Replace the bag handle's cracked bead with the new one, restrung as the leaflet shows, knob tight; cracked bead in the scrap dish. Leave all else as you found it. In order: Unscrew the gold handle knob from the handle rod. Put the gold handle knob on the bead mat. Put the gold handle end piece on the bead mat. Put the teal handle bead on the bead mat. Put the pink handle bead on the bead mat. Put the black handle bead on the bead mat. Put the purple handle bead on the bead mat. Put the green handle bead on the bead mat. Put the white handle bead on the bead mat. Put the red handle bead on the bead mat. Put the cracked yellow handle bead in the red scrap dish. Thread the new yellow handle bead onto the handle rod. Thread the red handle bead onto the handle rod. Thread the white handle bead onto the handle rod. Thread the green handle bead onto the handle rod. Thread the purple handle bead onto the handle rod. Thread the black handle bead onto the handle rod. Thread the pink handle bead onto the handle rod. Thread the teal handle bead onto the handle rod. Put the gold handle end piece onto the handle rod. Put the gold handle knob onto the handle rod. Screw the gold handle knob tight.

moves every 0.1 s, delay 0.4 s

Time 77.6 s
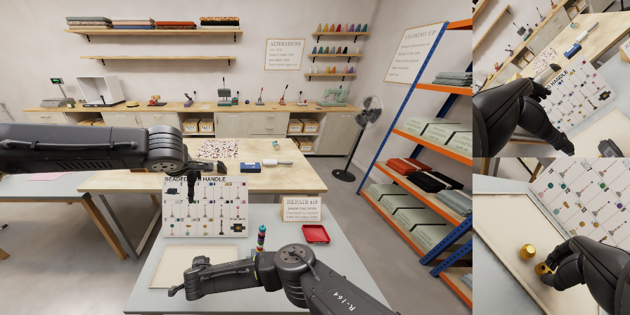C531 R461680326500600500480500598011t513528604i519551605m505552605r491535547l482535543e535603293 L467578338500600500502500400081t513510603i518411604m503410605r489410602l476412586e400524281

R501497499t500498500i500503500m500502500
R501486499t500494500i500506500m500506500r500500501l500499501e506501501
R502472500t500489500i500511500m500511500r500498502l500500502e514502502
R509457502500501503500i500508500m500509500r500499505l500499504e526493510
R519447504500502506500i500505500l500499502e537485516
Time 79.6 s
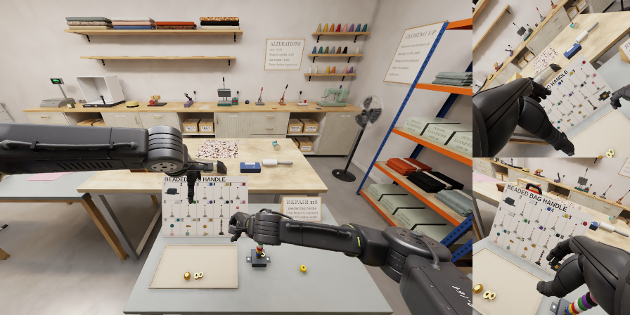C531 R497624335456590499496499600038t513514604i520565605m505565605r491534555l482533550e591586292 L467579338500600500502500400081t513510603i518411604m503410605r489410602l476412586e400524281

R528526505500499500500
R513534502
R505533500
R501524499
hold
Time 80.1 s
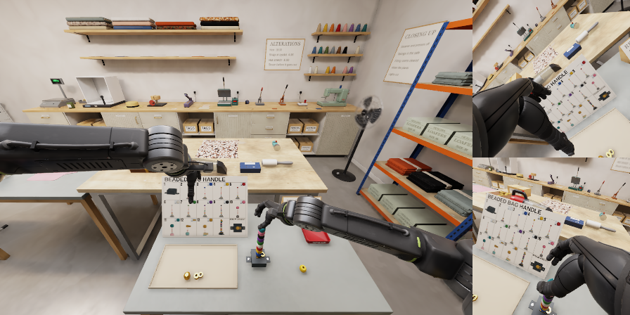C531 R520618341450586499497500600038t513514604i520565605m505565605r491534555l482533550e608579279 L467578338500600500502500400081t513510603i518411604m503410605r489410602l476412586e400524281

hold
hold
hold
hold
hold
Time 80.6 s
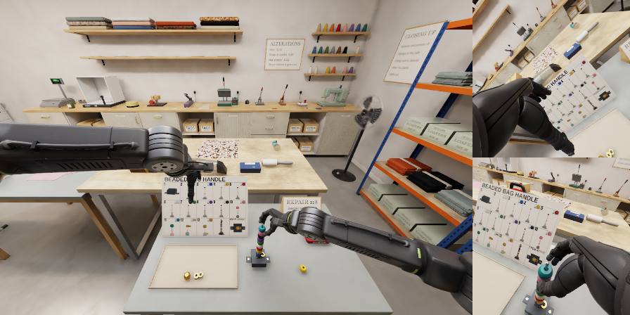C531 R523629341450586498496500600038t513514604i520565605m505565605r491534555l482533550e609583276 L467579338500600500502500400081t513510603i518411604m503410605r489410602l476412586e400524281

hold
R499499499
R498499499
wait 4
Rt500506500i500495500m500494500
R500499498501501500500t500511500i500490500m500489500
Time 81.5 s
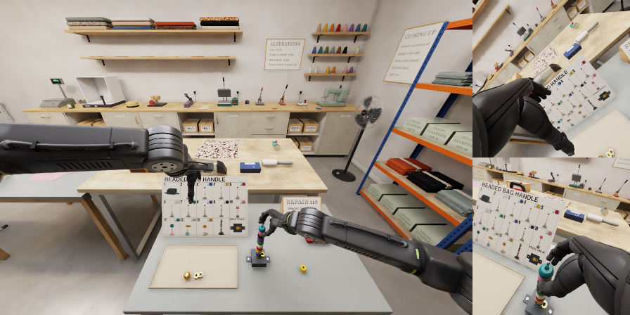C531 R523630341450586498497500600038t513514604i520565605m505565605r491534555l482533550e608583277 L467578338500600500502500400081t513510603i518411604m503410605r489410602l476412586e400524281

Rt500511500i500489500m500489500
Rt500503499i500499500m500499499
Rt501507498i500499499m500498498r500500499l501500499
R500497499t501513496i499496498m500495497r500500497l501500498
R500485499t501513497i499494499
R498470499i499493499m500493498l501500498
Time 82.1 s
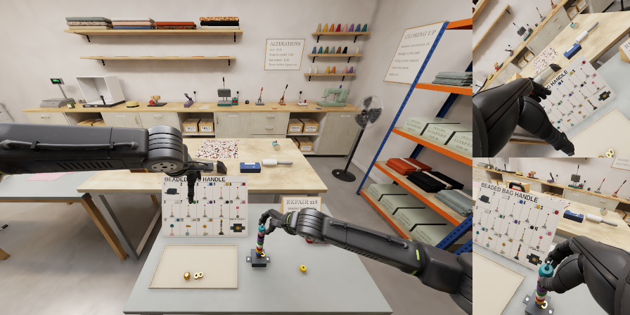C531 R523629341450586499497500600022t513522605i520557605m505556606r491534555l482533550e609584277 L467578338500600500502500400081t513510603i518411604m503410605r489410602l476412586e400524281

R486460499500499500500r500500498l501500498e496484513
R472458498t501512497i499492498m500492498r500500498
R452471497500497500500m500493498r500500498l500500498
R439488497500497500500t501513496r500500498l500500498
R432509497500496500500
